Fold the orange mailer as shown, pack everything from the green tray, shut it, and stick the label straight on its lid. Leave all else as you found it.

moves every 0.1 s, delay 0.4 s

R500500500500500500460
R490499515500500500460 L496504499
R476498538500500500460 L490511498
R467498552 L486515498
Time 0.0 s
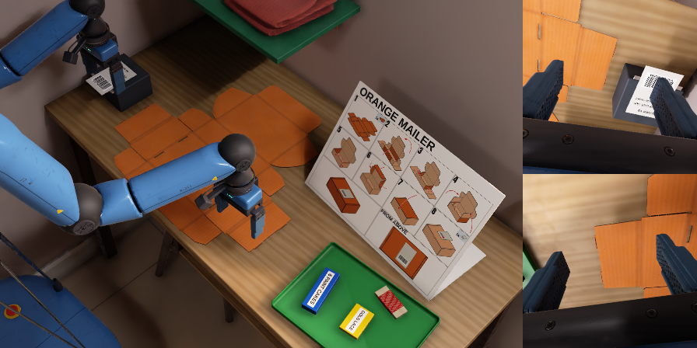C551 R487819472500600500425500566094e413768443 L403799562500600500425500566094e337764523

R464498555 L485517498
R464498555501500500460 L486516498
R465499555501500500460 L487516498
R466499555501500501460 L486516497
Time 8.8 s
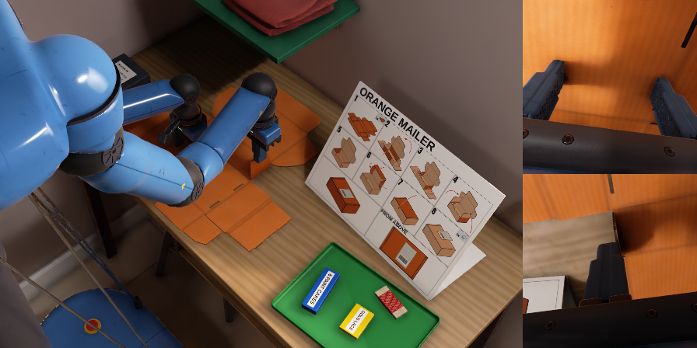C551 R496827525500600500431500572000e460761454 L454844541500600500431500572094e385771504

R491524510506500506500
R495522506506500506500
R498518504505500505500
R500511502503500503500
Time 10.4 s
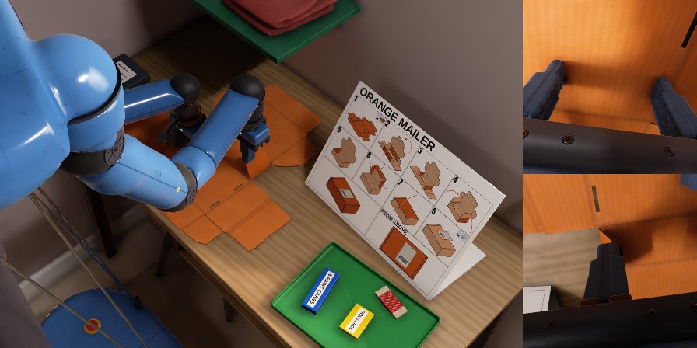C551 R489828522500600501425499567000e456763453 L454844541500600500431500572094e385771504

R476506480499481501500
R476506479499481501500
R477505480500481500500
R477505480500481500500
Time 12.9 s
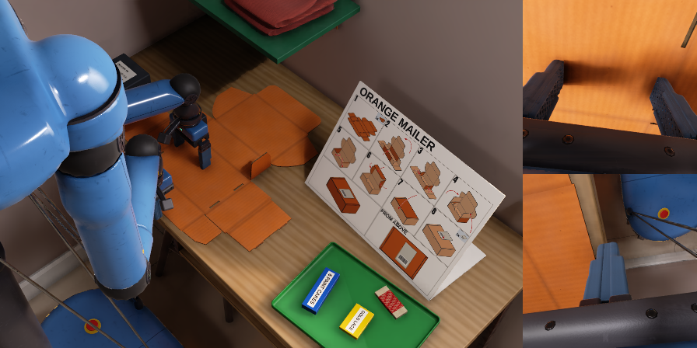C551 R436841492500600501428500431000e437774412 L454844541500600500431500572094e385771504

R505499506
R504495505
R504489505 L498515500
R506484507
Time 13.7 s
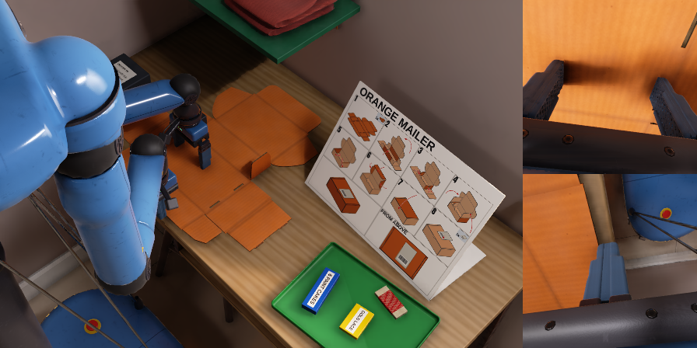C551 R438842493499600500428500431000e437774415 L454844541500600500431500572094e385770504

R504498506501499499500
R494509497
R486519489
R489524490
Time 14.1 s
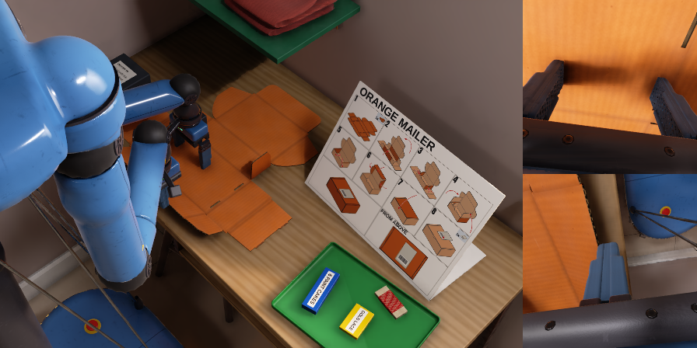C551 R441834496499600499428499431000e437774417 L454844541500600501430500572094e385770504

R496524497
R501515502
R504504505
R506496506503501497500
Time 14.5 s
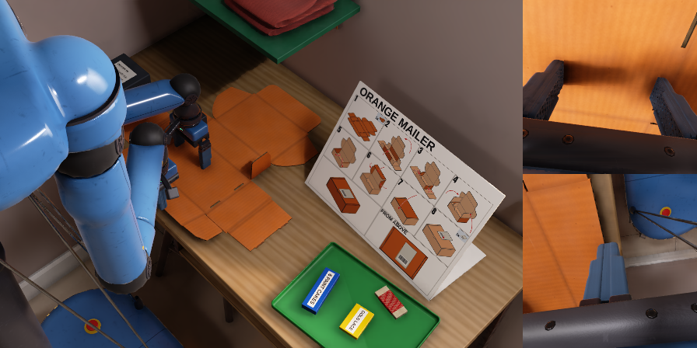C551 R438837494500600500428500430000e437774414 L454844541500600500430500572094e385770504

R507491507507500494500
R509487508509500494500
R511484511510500497500
R514483513509500501500
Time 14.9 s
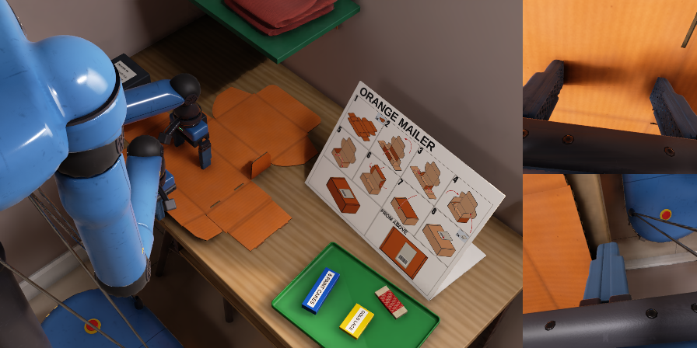C551 R437843493500600500428501430000e437774414 L454844541500600500430500572094e385770504

R516484516507501505500
R518488518504500509500
R522490519502500511500
R529494516499503512500
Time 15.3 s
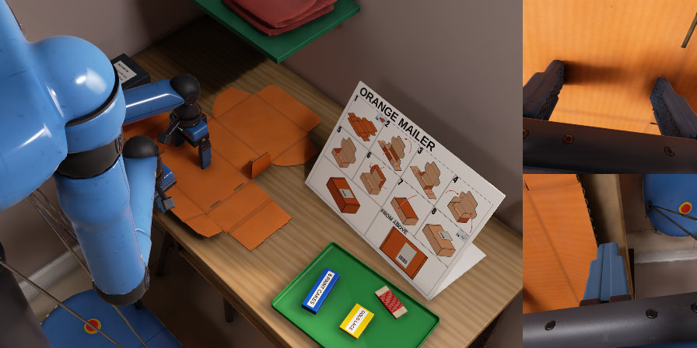C551 R440837495507599513429514431000e437774409 L454844541501600501430500572094e385770504

R534499511495507511500 L497514500
R534502508494512507500 L497513500
R533505507495515502500 L497511500
R531509505494517499500
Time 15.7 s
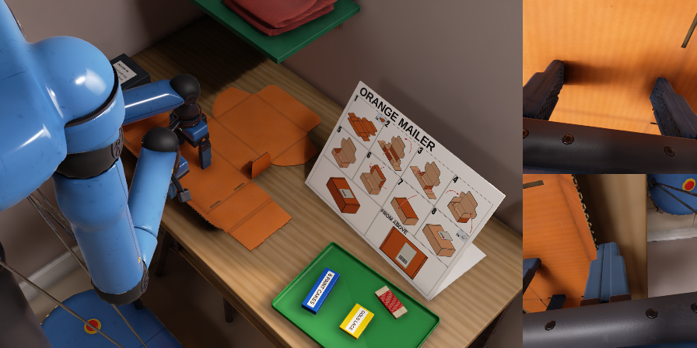C551 R444831500496598520428511432000e437774411 L454844541501600501430500572094e385770504

R528512504494518499500
R524515504494518499500
R520517504494518498500
R516518504494519497500
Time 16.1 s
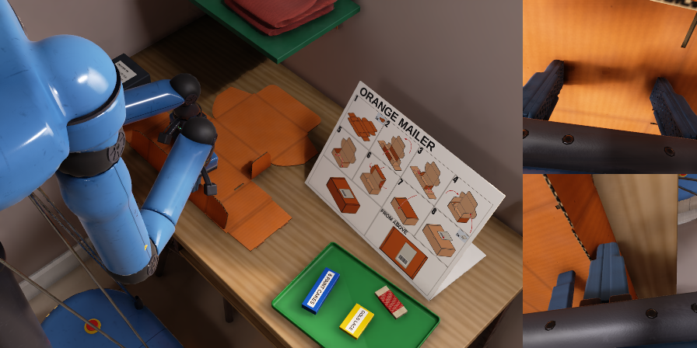C551 R459831505485598515418497443000e440774421 L454844541500600500430500572094e385771504

R512520505494520497500 L497511500
R510520506494520497500
R509521507494520497500 L498511500499500501500
R508520504494520497500
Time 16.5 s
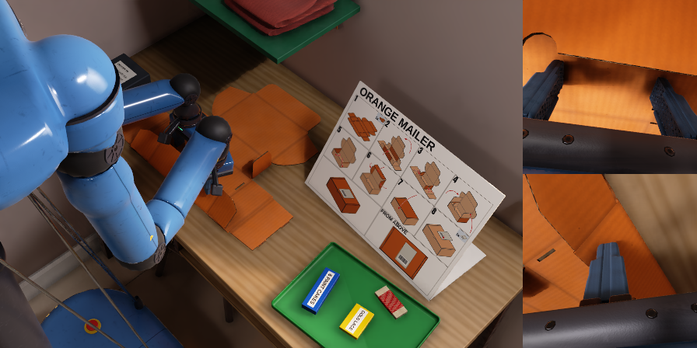C551 R467835507489599511406493467000e443773427 L454844541501600501430500572094e385770504

R508519501495519497500
R508517500496512498500
hold
R507510498
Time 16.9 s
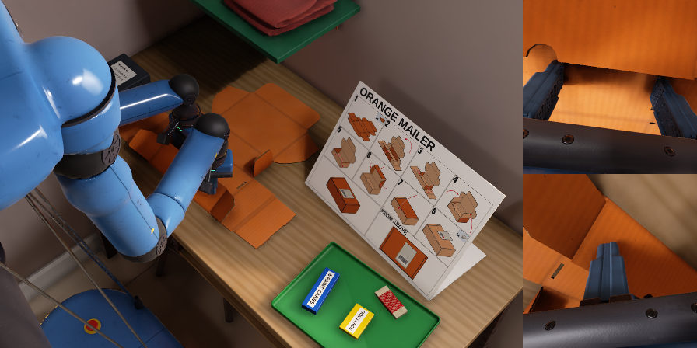C551 R468837508494600506400495494000e444772431 L453844541501600501430500572094e385770504

hold
hold
R506496495497507498500
R504482490496513497500
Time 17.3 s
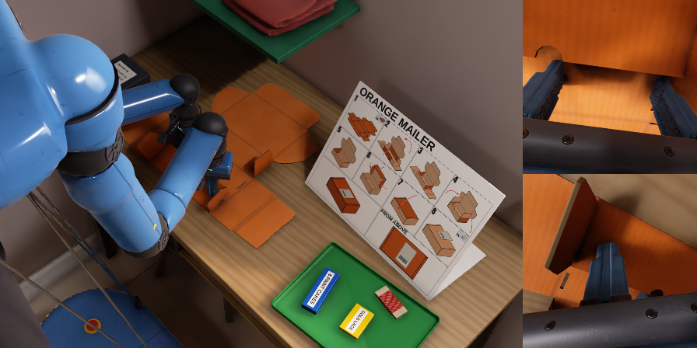C551 R468840509496600504401496510000e444772432 L453844541501600501430500572094e385770504

R494476486497516498500
R484477483498518498500
R477485479498519499500
R475495478498518500500
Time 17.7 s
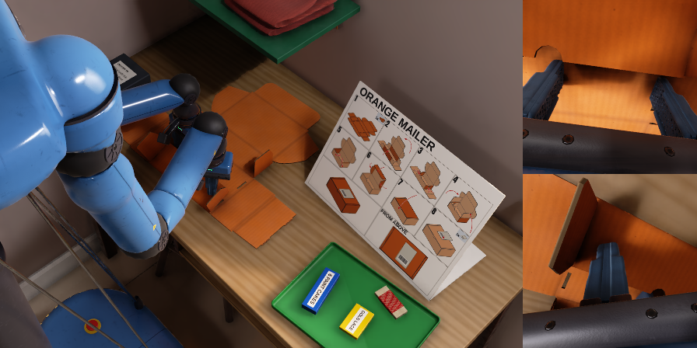C551 R469838508497600503401497514000e444772432 L453844541500600500430500572094e385770504

R483510481499518501500
R494522484500518501500
R501522482499514501500
R504518479499510500500
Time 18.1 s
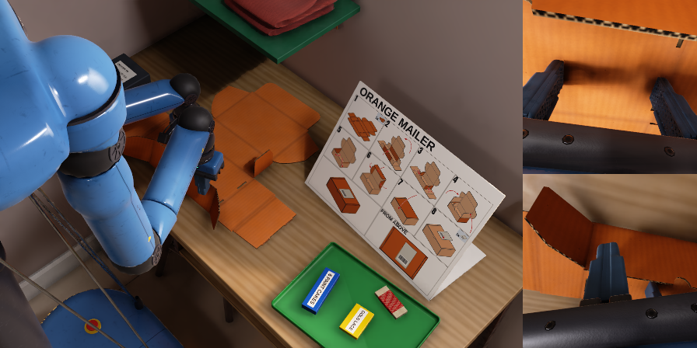C551 R463829500501600501408500539000e440773423 L454844541500600500430500572094e385771504

R506516479500508500500
R509515480500507500500
R521511486500504500500
R533507495
